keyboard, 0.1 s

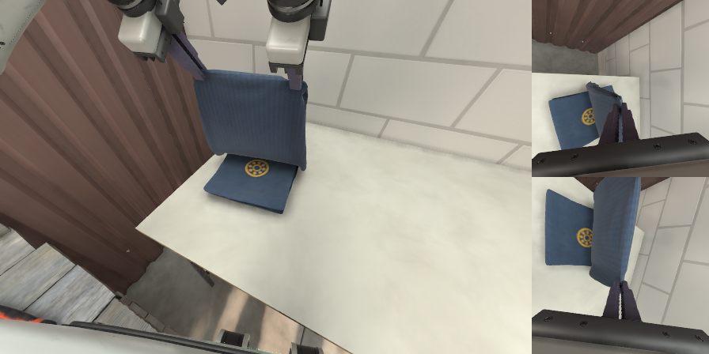R 65 128 413, 19 75 63, 21 -66 72, 5. L -160 129 479, 18 75 63, 21 -66 72, 7. Base. Head 8 46. Camera 483, 0 72 70, 100 0 0

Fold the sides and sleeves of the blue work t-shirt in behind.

R> r16 w1 k1 x1 L> r15 w2 k1 x1
